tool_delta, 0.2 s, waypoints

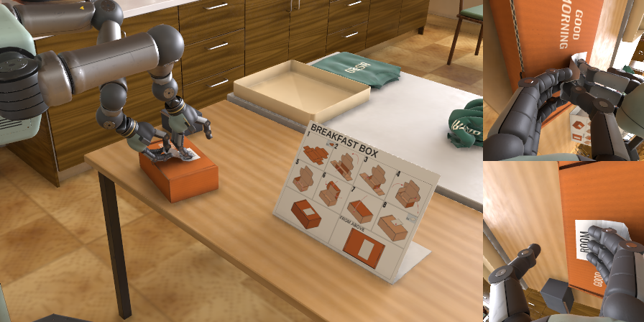R -142 891 1624, 36 91 21, -79 42 -45, 71, tips 0 -44 145, 23 44 147, 0 44 147, -23 44 147. L -237 894 1571, 61 71 36, 61 -70 36, 0, tips 0 8 144, 23 2 143, 0 -8 148, -23 2 143. Base. Camera 1011, 0 51 86, 100 0 0

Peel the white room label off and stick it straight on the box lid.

R500508507500500498510t500500500i500510499m500511500r500510500 L500500500501500499511t500508500i500491502m500492499r500491502 B500500500
